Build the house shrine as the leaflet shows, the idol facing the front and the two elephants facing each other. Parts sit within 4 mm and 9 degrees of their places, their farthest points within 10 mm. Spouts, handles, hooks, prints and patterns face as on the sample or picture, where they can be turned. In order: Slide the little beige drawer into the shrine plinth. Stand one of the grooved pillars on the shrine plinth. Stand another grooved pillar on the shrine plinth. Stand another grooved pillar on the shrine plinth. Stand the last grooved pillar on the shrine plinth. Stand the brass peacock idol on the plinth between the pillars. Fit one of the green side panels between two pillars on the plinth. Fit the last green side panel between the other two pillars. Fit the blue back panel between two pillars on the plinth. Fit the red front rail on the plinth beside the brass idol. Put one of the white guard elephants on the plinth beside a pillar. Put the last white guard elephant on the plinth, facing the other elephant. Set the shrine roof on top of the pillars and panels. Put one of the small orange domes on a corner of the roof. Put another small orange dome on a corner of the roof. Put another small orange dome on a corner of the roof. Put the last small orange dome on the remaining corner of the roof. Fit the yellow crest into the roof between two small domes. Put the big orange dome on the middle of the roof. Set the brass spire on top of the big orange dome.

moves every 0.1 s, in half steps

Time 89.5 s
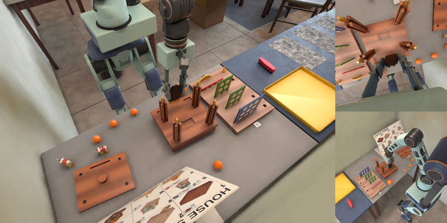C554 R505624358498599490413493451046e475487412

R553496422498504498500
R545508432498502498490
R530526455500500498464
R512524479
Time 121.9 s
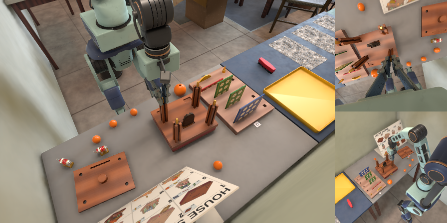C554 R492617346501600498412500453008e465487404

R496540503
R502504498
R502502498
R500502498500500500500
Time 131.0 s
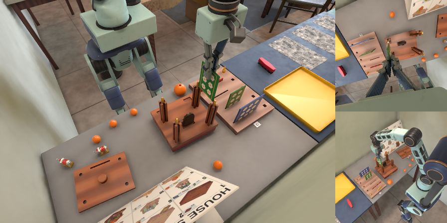C554 R529596352501600500412500452003e474487410

R500502500
hold
hold
R500502500500502500500
R500508500
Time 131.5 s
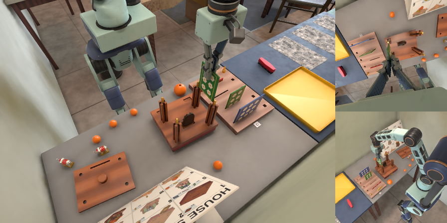C554 R529597352501600499412500452003e474487410

R500510500
R500510500
R500508500
R500506500
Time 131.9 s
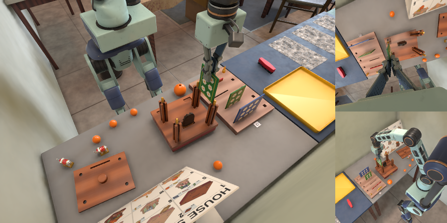C554 R529599352501600500412500452003e475488410

R500504500
hold
hold
hold
R500516500
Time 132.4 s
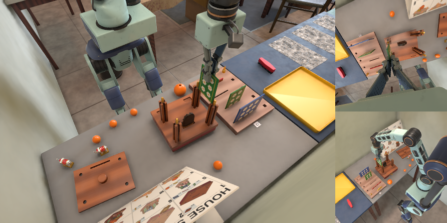C554 R529599352501600500412500452003e475488409

R500536500
R500558500
R500570500
R500578500
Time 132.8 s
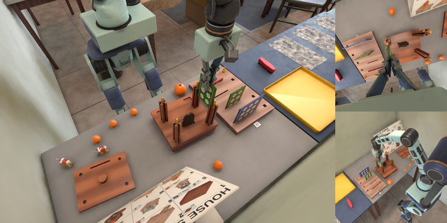C554 R529608352500600500412500452003e479491406

R500574500
R500562500
R500548500
R500532500
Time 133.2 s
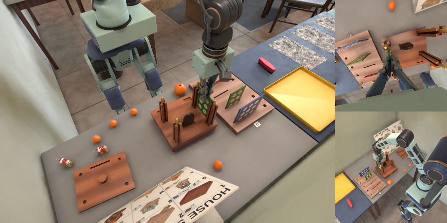C554 R529624352501600500412500452003e484496401

R500520500
hold
hold
hold
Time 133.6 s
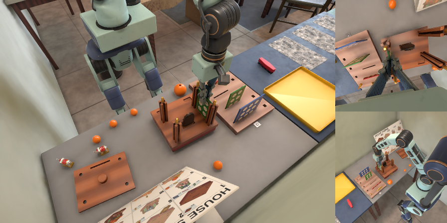C554 R529627352501600500412500452003e484497401

R502502500500500500510
R502502500500500500509
hold
hold
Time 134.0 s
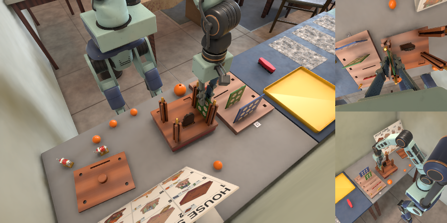C554 R529627352501600500412500452015e485497400

hold
hold
R500484500
R500466500
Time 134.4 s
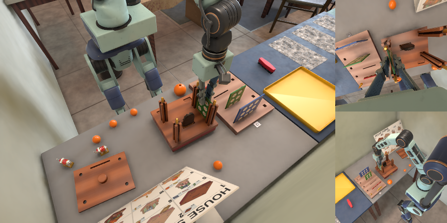C554 R529625352501600500412500452015e484497401

R500452500
R498450500500500500503
R500458502500498500500
R505468503500494502500
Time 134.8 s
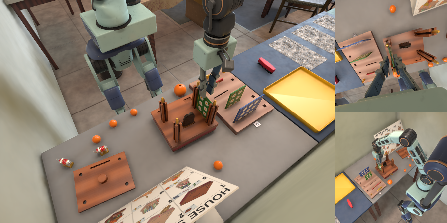C554 R529616352501600499412501452018e480493404

R516482509500480502500
R529494512500464500500
R540506518500446500500
R548514523500434500500
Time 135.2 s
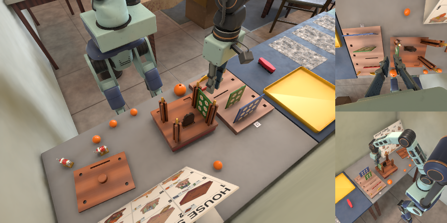C554 R535614355501600499428500431018e481493404

R552518526500430500500
R554516526500428500500
R554516526500426500500
R552518526500428500500
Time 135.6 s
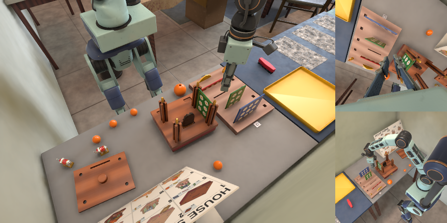C554 R548618361500600499480499402018e486498401

R552516526500428500500
R554516526500428500500
R552516524500430500500
R548518523502434498500
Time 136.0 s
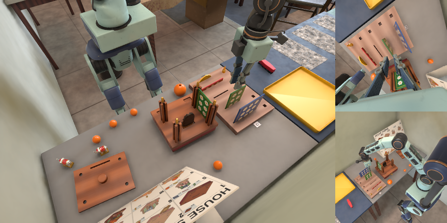C554 R559621367500600499533500406018e491504398

R537518519502450498500
R525518511500466500500
R514518507500480500500
R507516503
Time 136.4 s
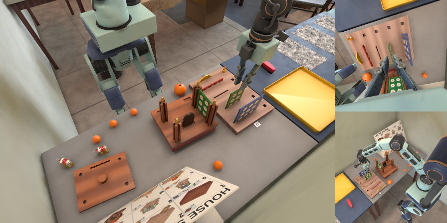C554 R564625369500600500554500416018e495508396

hold
R500502500500500498500
hold
hold
